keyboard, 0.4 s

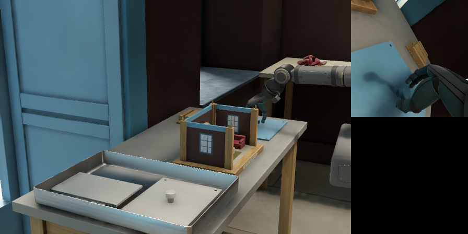R 300 503 1678, 10 98 18, -88 0 47, 39, tips 13 14 104, 18 65 105, 4 65 105. Base. Camera 538, 0 28 96, 100 0 0

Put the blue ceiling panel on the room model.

> a1 f1 x4 thumb 0 3 0 index 0 -3 0 middle 0 -3 0
